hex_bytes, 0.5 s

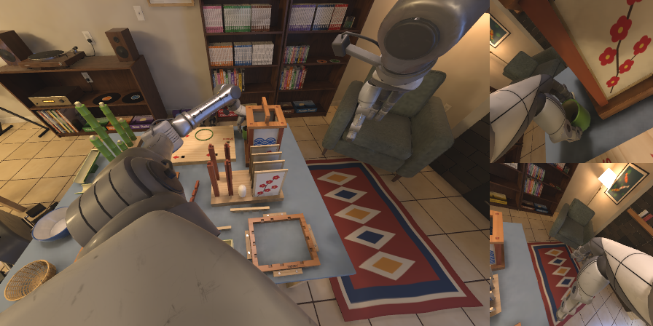R 270 230 331, 0 100 0, 70 0 71, 104, tips 9 -10 133, 25 112 135, 7 113 135, -11 113 131. L 13 548 715, 0 100 -1, -99 0 -10, 49, tips 13 -17 134, 25 -81 136, 6 -83 136, -11 -77 131. Base. Head 44 48. Camera 608, 0 75 66, 100 0 0

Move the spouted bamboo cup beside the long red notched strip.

800800800800800800000800800800800800800800800800800800800800800800800800800B1581873E7CE7F98837E08018587EC800810800800800800800800
